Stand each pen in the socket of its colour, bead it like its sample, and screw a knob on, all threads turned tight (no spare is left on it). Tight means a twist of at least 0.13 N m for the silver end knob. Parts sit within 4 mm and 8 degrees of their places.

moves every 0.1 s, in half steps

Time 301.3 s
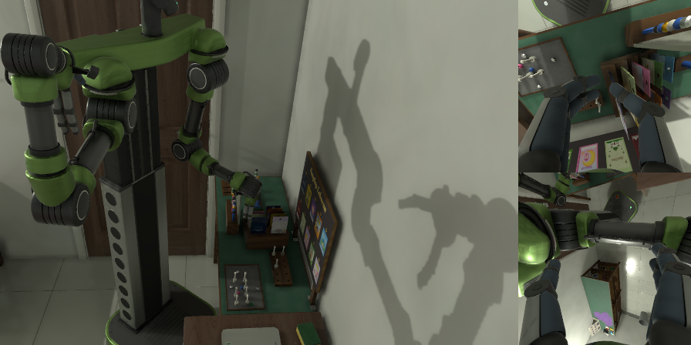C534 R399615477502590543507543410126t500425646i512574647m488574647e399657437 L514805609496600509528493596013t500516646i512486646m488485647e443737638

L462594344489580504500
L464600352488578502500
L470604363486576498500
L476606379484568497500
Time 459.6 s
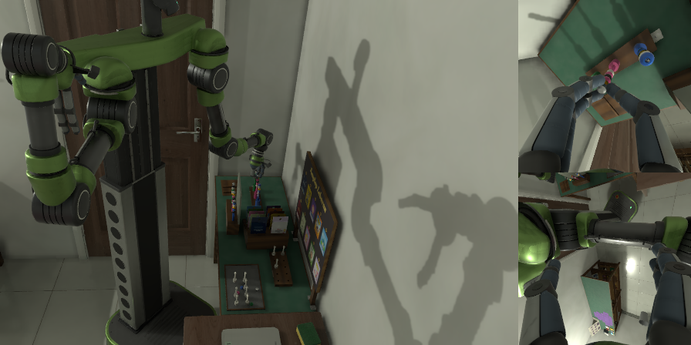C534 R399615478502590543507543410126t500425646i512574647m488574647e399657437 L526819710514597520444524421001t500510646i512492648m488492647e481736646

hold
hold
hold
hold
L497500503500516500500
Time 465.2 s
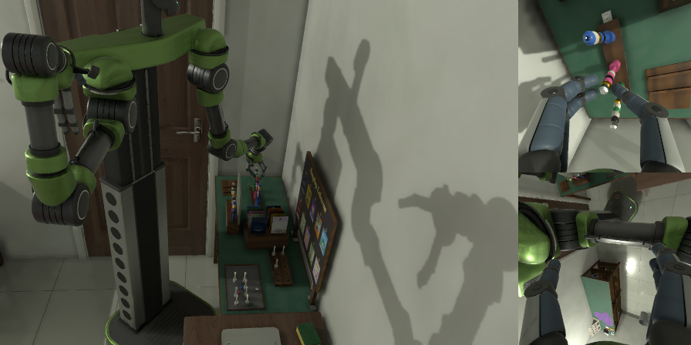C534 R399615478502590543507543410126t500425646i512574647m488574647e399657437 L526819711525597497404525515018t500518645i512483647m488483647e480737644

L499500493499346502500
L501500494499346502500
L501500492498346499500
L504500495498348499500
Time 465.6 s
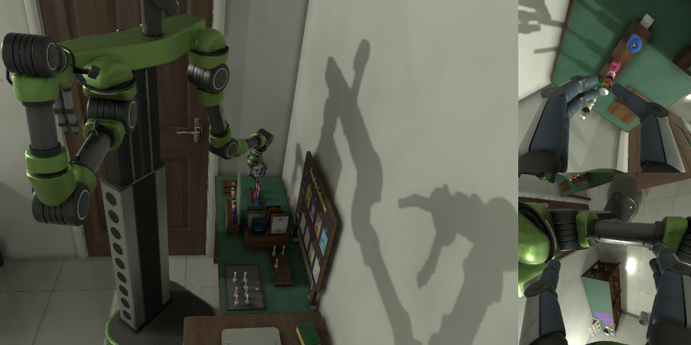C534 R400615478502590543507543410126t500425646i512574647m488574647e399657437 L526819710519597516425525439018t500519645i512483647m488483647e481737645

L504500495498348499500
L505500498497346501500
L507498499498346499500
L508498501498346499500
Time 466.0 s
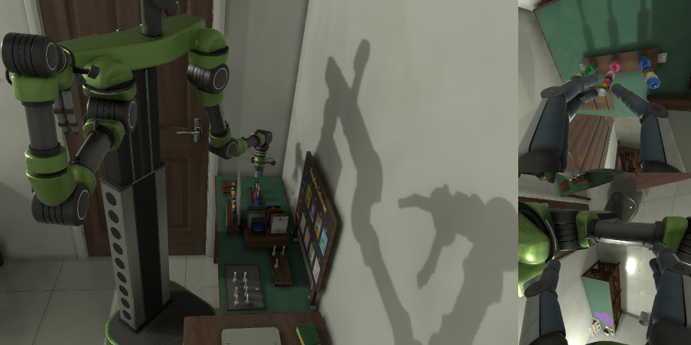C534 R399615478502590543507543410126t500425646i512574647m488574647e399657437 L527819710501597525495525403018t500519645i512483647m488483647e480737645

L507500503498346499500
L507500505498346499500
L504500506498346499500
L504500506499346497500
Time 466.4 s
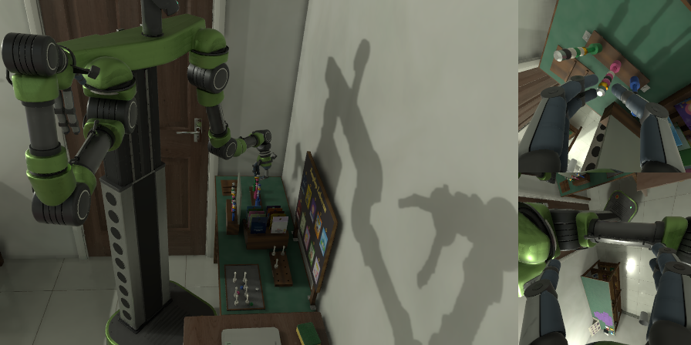C534 R400615478502590543507543410126t500425646i512574647m488574647e399657437 L528819711482597518568525431019t500519645i512483647m488483647e479737645

L503500508501346498500
L503500508501346498500
L501498509501346498500
L500500511501352498500
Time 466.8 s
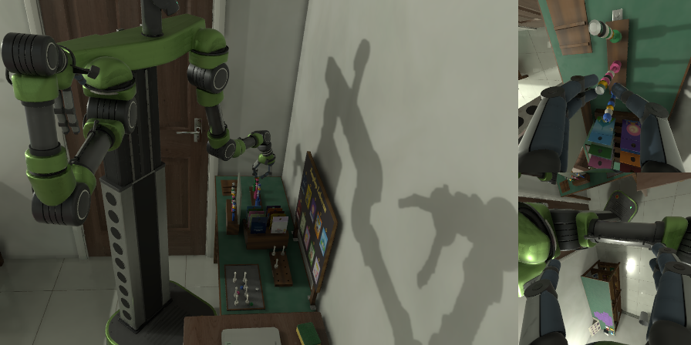C534 R399615478502590543507543410126t500425646i512574647m488574647e399657437 L528819711474597498597526505019t500519645i512483647m488483647e478737643

L498500510501374498500
L499500508501404498500
L498500504501442498500
L499500502
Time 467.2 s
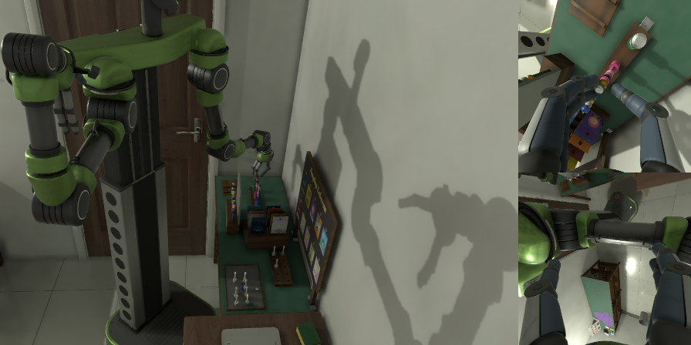C534 R399615478502590543507543410126t500425646i512574647m488574647e399657437 L528819712480597485578525558019t500519645i512483647m488483647e478738642

hold
hold
hold
hold
Lt500490500i500509500m500509500
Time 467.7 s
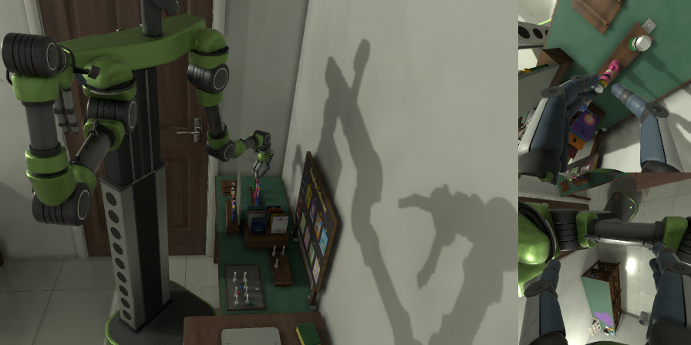C534 R400615478502590543507543410126t500425646i512574647m488574647e399657437 L528819712481597484575524561018t500518645i512483647m488483647e478738642

hold
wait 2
Lt500496500i500505499m500505499
Lt500495499i500508498m500507498
Lt500493498i500509497m500508497
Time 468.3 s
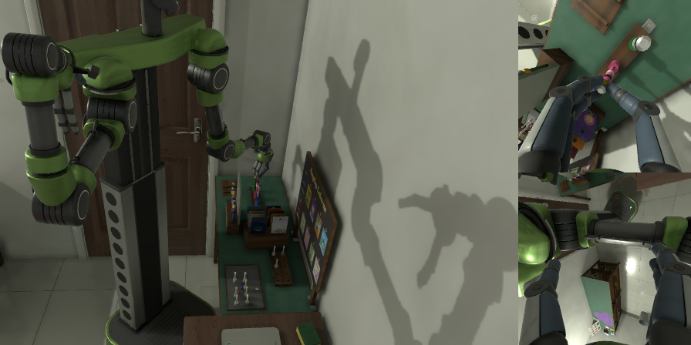C534 R399615478502590543507543410126t500425646i512574647m488574647e399657437 L528819712481597484575524561003t500511646i512490647m488491647e478738642

Lt500492497i500510496m500508496
Lt500492496
Lt500491495i500509495m500507495
hold
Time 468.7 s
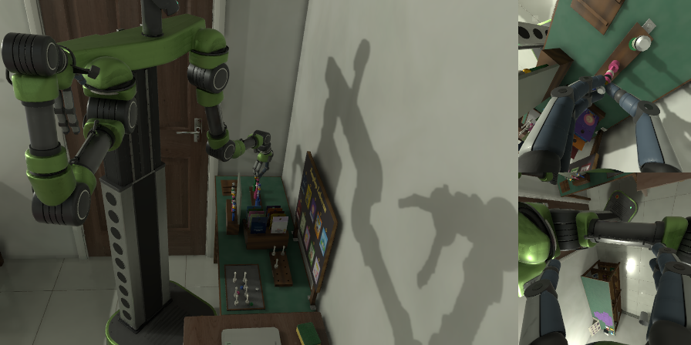C534 R399615478502590543507543410126t500425646i512574647m488574647e399657437 L528819712481597484575524561000t500509646i512493647m488493646e478738642

hold
hold
hold
L500500500500516500500
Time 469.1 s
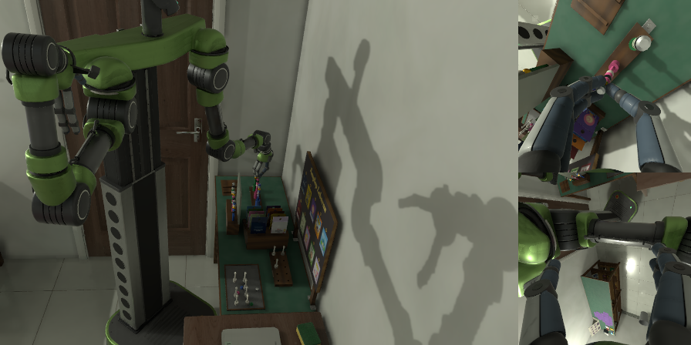C534 R400615478502590543507543410126t500425646i512574647m488574647e399657437 L528819712481597484575524561000t500509645i512493646m488492645e478738642

L500500500500536500500
L500500496500570500500
L501500494500600500500
L501500494500622500500
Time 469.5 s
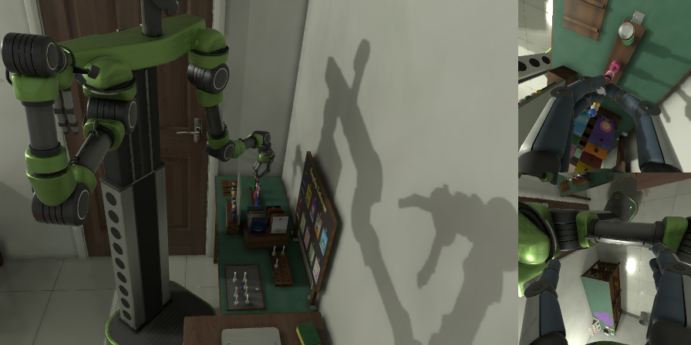C534 R399615478502590543507543410126t500425646i512574647m488574647e399657437 L528819711476597493592525529000t500509645i512493646m488492645e478738642

L501500494498632499500
L501500494498634499500
L499498493498636499500t500500501i500498501m500499502
L496498494498636499500t500500502i500497502m500499504
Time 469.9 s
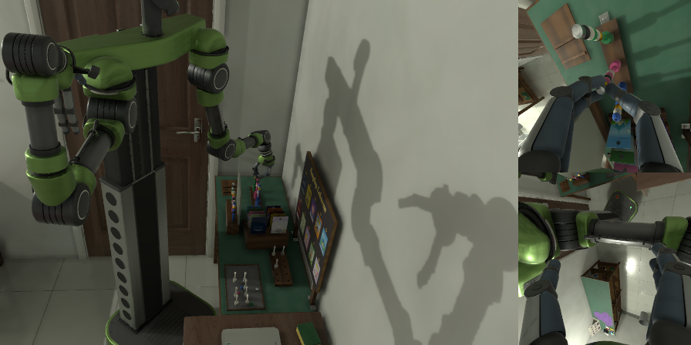C534 R399615478502590543507543410126t500425646i512574647m488574647e399657437 L528819710477597510588525460001t500510646i512491647m488491647e478737643

L495500496498636499500i500496502m500501503
L493500495498636499500i500499501
L493500497498636499500t500498499i500502499m500502499
L493502497498636499500t500497497i500506497m500501497
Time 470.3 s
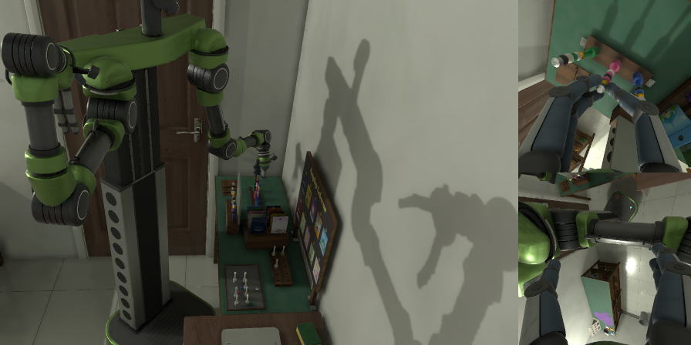C534 R399615478502590543507543410126t500425646i512574647m488574647e399657437 L527819710490597523538525411002t500510647i512488648m488493648e479737645

L492502499500636500500
L491500501499636502500
L490500502499632502500t500498499m500497500
L492498503497610501500t500498500i500507497m500495501
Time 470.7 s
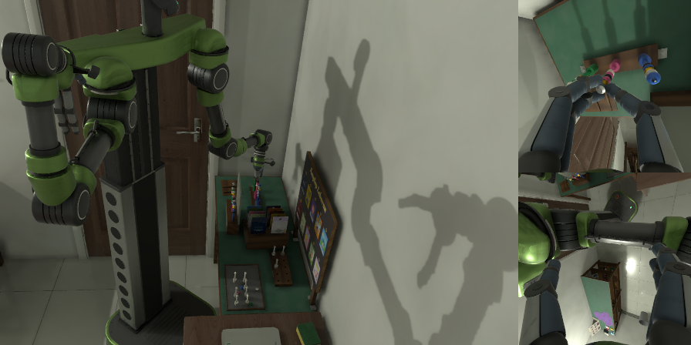C534 R399615478502590543507543410126t500425646i512574647m488574647e399657437 L526819710507597524469525408001t500510645i512489647m488493646e480737645

L495498502497584501500t500497501i500510497m500493503
L497498501497552501500i500512496m500494503
L497500501500526500500t500495500i500513496m500497503
Lt500495498i500512495m500502500
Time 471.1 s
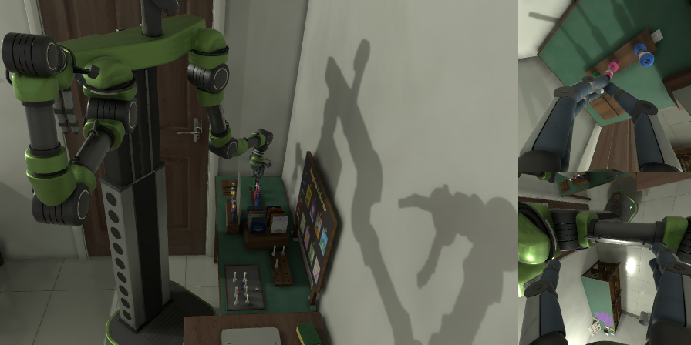C534 R399615478502590543507543410126t500425646i512574647m488574647e399657437 L526819710514597520444524421000t500508647i512499645m488486649e481736646

hold
Lt500502499i500491503
Lt500503498i500484504
Li500482505
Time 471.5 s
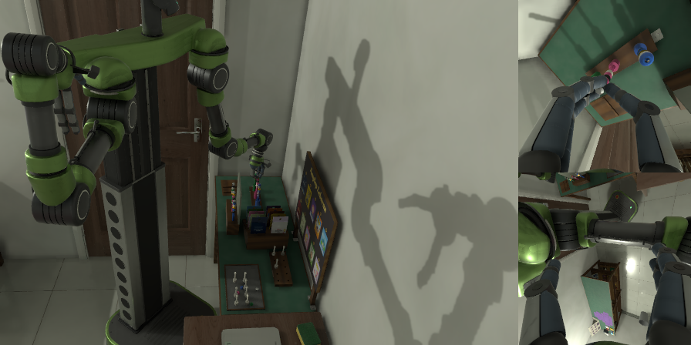C534 R399615478502590543507543410126t500425646i512574647m488574647e399657437 L526819710514597520444525421003t500510645i512492646m488487649e480737645

Lt500501500i500481504
Lt500500501i500490502m500501500
Lt500499500i500504499m500499500
Lt500500499i500511497m500498500
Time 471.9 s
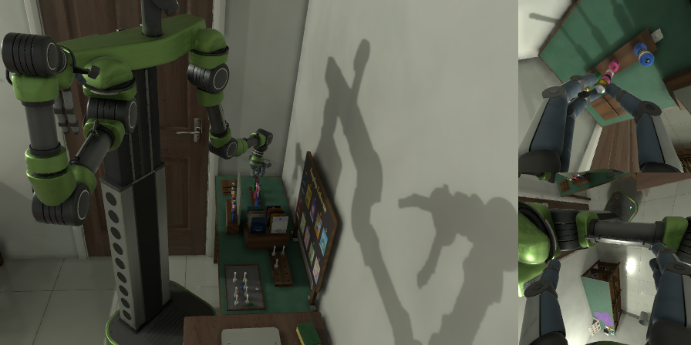C534 R399615478502590543507543410126t500425646i512574647m488574647e399657437 L526819710514597520444525421008t500510645i512482649m488488649e480737645

Lt500502499i500508497m500496500
Lt500504500i500502498m500495500
Lt500508501i500495500m500491500
Lt500507501i500493500m500494499
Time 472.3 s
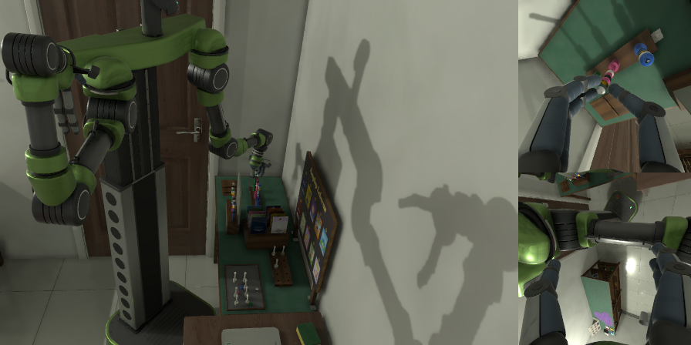C534 R400615478502590543507543410126t500425646i512574647m488574647e399657437 L526819710514597520444525421015t500516645i512485647m488481648e480737645

hold
Lt500503500m500500499
Lm500501499
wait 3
Lt500489500i500511500m500511500
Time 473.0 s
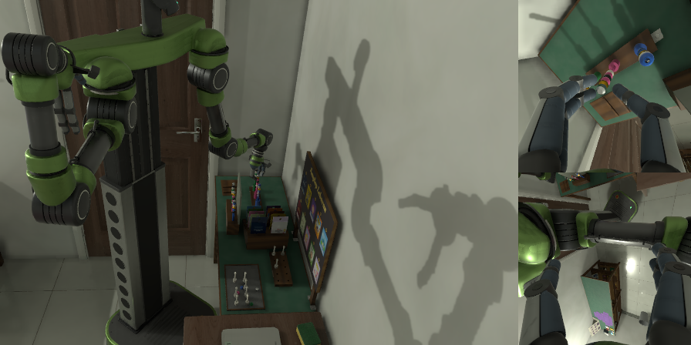C534 R399615478502590543507543410126t500425646i512574647m488574647e399657437 L526819710514597520444525421021t500520645i512481646m488481647e480737645

hold
hold
hold
Lt500496500i500504500m500504499
Lt500495499i500506499m500505498
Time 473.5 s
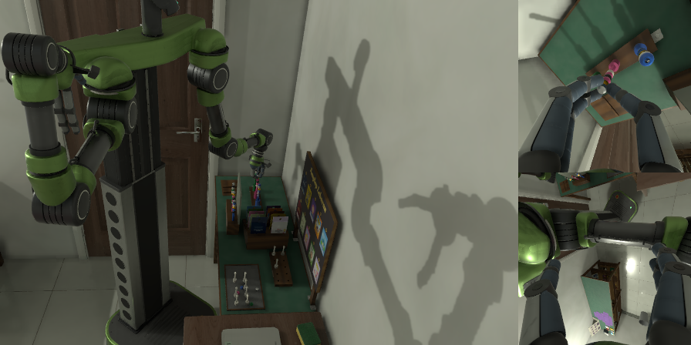C534 R399615478502590543507543410126t500425646i512574647m488574647e399657437 L526819710514597520444525421003t500511646i512490647m488490647e480737645

Lt500493498i500507498m500507497
Lt500493498i500508497m500508497
Lt500492497m500509497
Lt500492496i500507496m500509496
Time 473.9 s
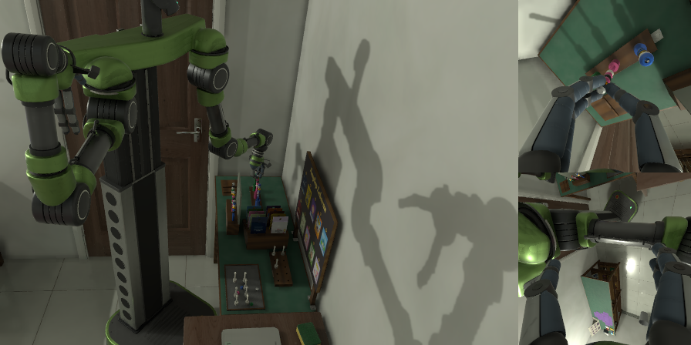C534 R400615478502590543507543410126t500425646i512574647m488574647e399657437 L526819710514597520444525421000t500509646i512493647m488491647e480737645

hold
hold
hold
hold
L499500502500516500500
